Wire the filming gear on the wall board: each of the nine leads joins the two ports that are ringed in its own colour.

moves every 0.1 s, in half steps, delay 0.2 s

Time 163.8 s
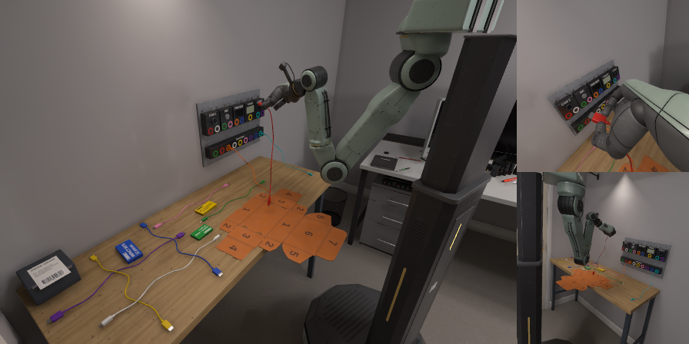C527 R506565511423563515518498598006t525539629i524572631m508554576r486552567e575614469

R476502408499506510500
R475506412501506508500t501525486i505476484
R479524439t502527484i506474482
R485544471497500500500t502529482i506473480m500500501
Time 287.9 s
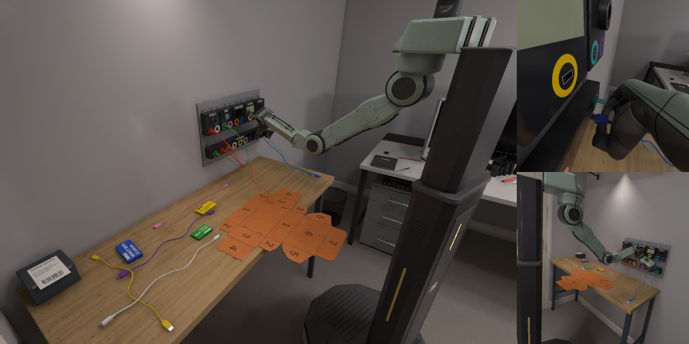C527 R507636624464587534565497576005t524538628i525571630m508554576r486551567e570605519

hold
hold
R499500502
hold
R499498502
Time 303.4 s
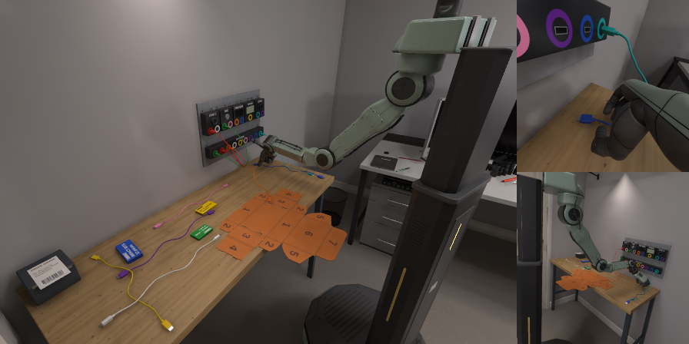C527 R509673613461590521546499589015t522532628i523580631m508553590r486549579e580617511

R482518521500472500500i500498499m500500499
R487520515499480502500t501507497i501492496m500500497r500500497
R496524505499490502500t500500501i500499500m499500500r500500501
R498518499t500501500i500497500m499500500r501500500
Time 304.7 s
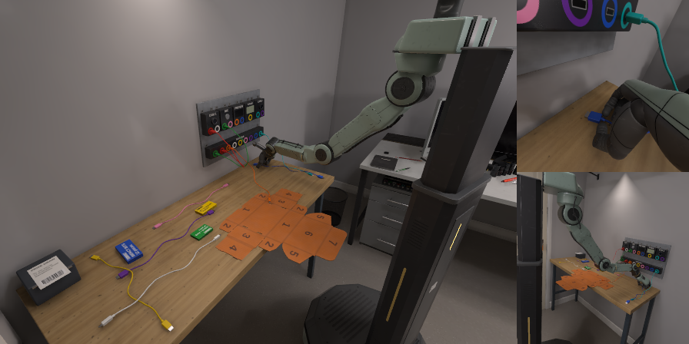C527 R505679617457589512528500596004t523539628i524573630m508553590r486549580e580614516

Rt500502498i501496497m500500498r500500498
Rt500506496i501492495m500499496r500500496
Rt501509496i502490495
Rm500500496r500500496
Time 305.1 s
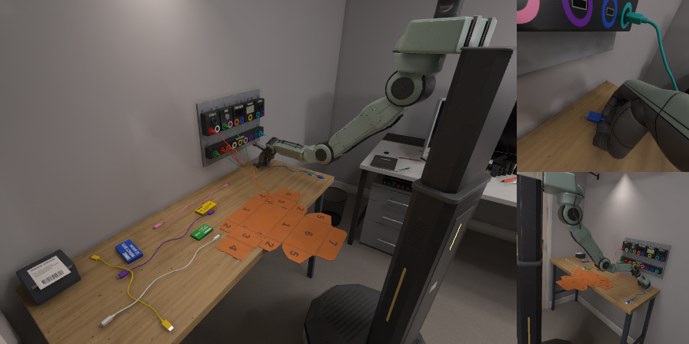C527 R505679617457589512528500596004t523539628i524571630m508553589r486549579e580614516

Rt501511496m500500496r500500497
Ri502490495m500500496r500500497
Rt500511496m500500496r500501497
Rt500510496m500500496r500501497
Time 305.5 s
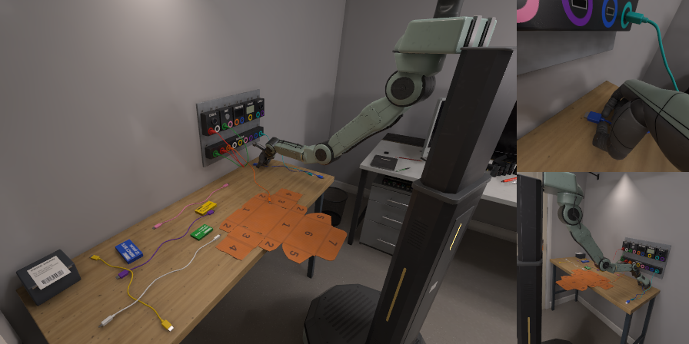C527 R505679617457589512528500596003t523539628i525571630m508552583r486549574e580614516

R504492498
R511474496500502500500m500500497r500501497
R519454490502514501500t501509496i501491495m500501497r500501497
R528442480502530501500t501508496i501492496
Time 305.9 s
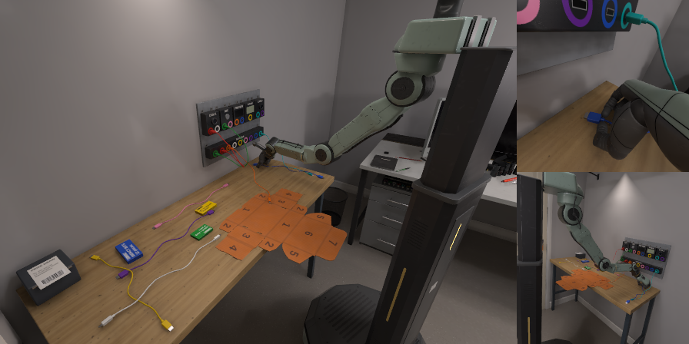C527 R505678616457590512528500596003t522539629i525571631m508552579r486550571e581616514

R531440471500542500500t501509496i501491496m500501498r500501498
R530442468500550500500t502510495i502490495m500501499
R528432477500546500500
R526418485498532499500t502512495i502488494
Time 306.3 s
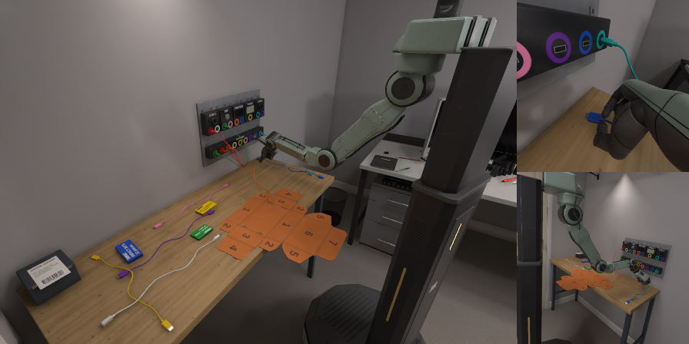C527 R512665612461589523551500586004t522539629i524571631m508553576r486551567e582619508

R521408494500518497500
R516406503
R508416515
R498434530
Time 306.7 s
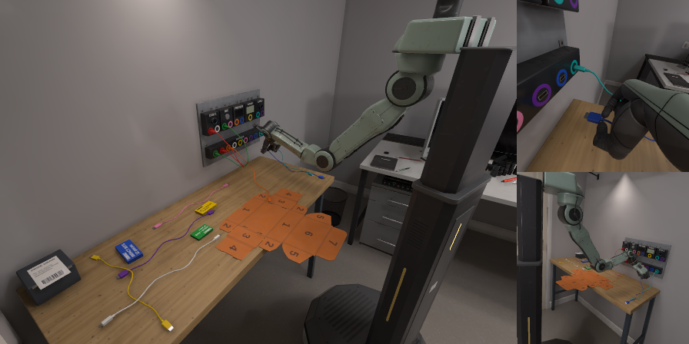C527 R517647610466589531568500574004t522539629i524571631m508554576r486551567e579618509

R486458538t501510496i502490495
R481484537t500506497i501493496
R485498527t500505498i501494497
hold
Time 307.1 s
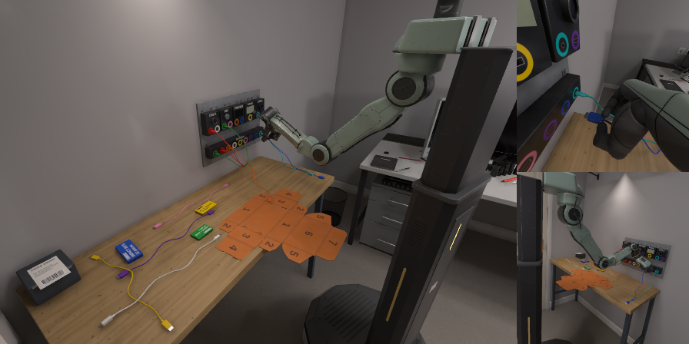C527 R516635616467589531568499574004t522539629i524571631m508554576r486551567e574611516

hold
hold
hold
R500500500t501506497
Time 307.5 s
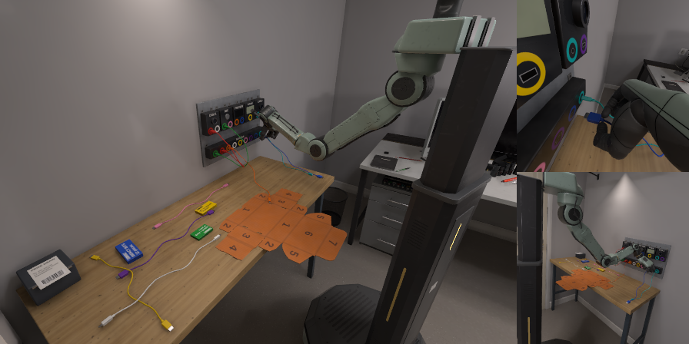C527 R515635618467589531568499574004t522539629i524571631m508554576r486551567e574610517

hold
R497500503502498504500
R492502506506494508500
R489504509509492511500
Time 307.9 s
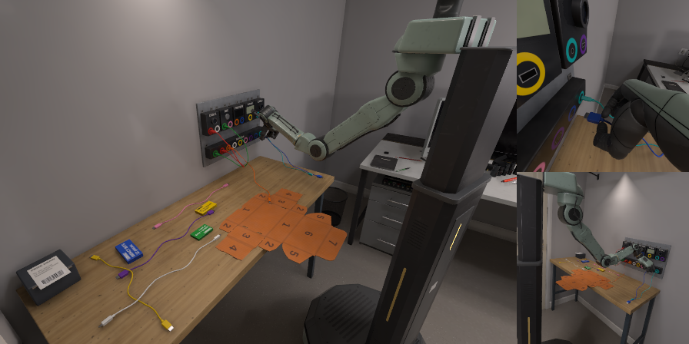C527 R515635619467589531567499574004t522539629i524571631m508554576r486551567e574610516

R487504512511490512500
R486502509509492511500
R488502508
R492500506
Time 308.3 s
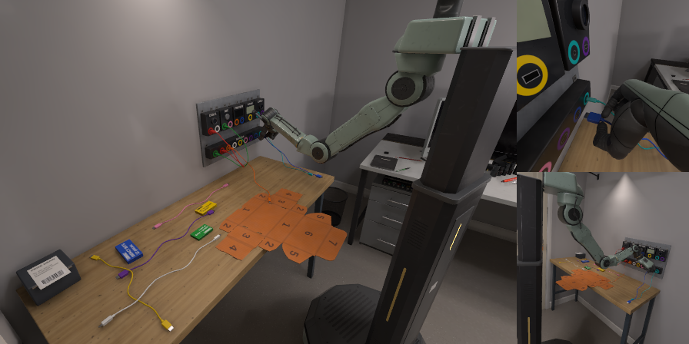C527 R512635621458584534563500578004t522539629i524571631m508554576r486551567e577613515

R495498503
hold
hold
hold
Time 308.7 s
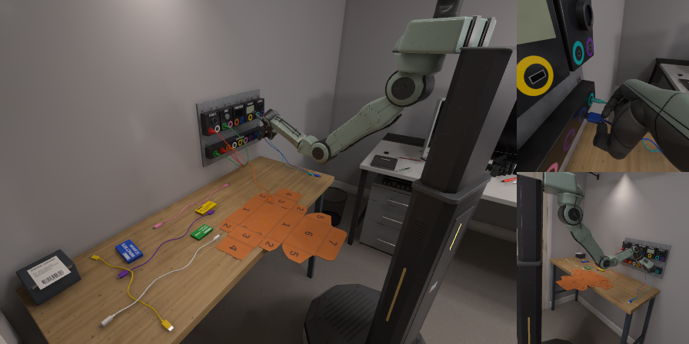C527 R510635622456583535562500578004t522539629i524571631m508554576r486551567e576612516

R500502500
hold
R497502503
R495500506
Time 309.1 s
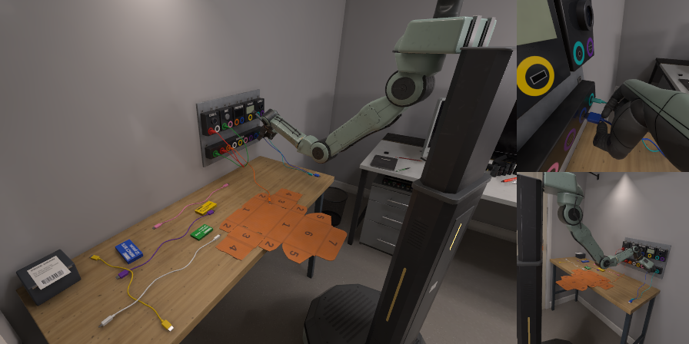C527 R510635622456583535562500578004t522539629i524571631m508554576r486551567e576612515

hold
R500498503
R499500502
R496502499
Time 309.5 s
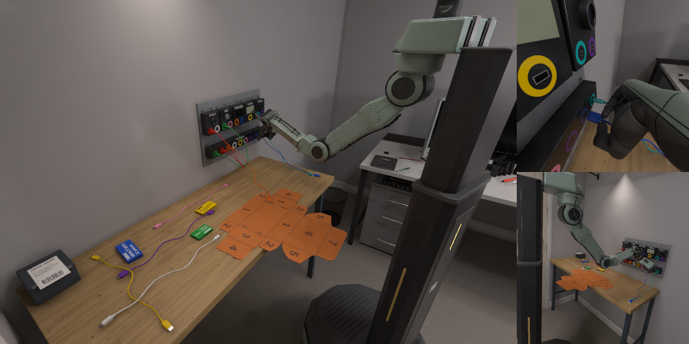C527 R509636623456583535562500578004t522539629i524571631m508554576r486551567e576611516

R494500500
R497498503
hold
Rt502507497i502493496
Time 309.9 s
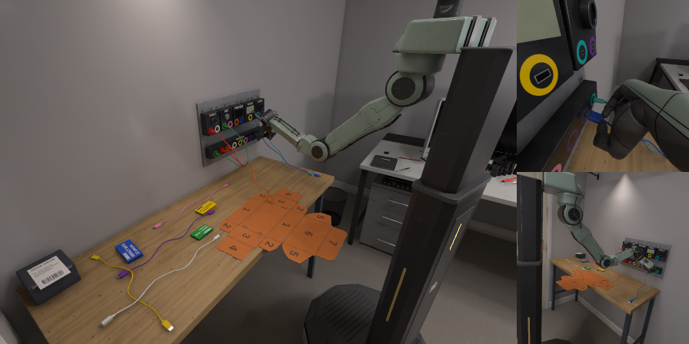C527 R509636623456583535562500578004t522539629i524571631m508554576r486551567e575611516

Rt502508497i502492496
Rt502509496i502491495
Rt502511495i502489494
R501502498497504495500
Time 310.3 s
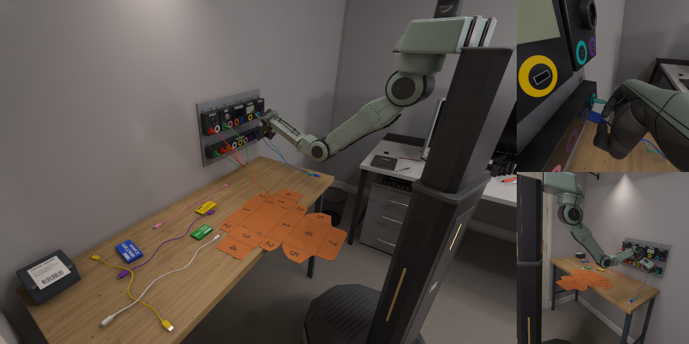C527 R509636623456583535562500578004t522539629i525571631m508554576r486551567e576611516

R504506495492506488500
R508510494489508485500t502510496i501490495
R510510495491508486500t502506497i501493497
R503504500494506492500i500494497
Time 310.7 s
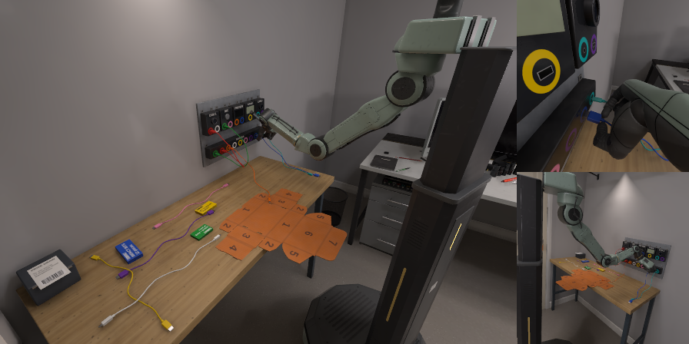C527 R510637622464587533565499576004t522539629i525571631m508554576r486551567e573608518

R495500503
R495500503
Rt500505498
R500500500
